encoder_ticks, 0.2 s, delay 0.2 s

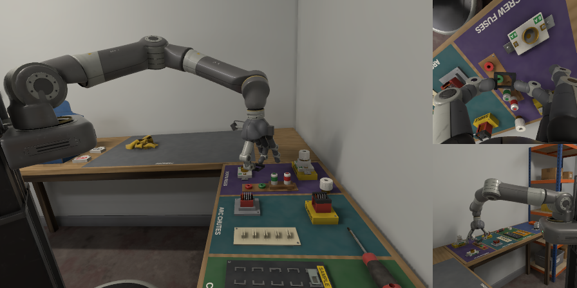R joints -14 75 -65 85 -87 -80 126, 626 -254 75, -2 0 -100, 97 22 -2, 36, tips 0 -31 158, 30 98 175, 0 28 160, -30 100 175. Torso joints 825. Base. Camera 71 -812 414, 54 78 -30, 80 -59 -8
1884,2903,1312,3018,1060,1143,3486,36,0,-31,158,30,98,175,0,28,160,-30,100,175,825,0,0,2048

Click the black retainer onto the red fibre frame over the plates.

1891,2896,1285,3109,1086,1151,3190,21,0,-26,156,30,95,177,0,21,157,-30,97,176,824,0,0,2048
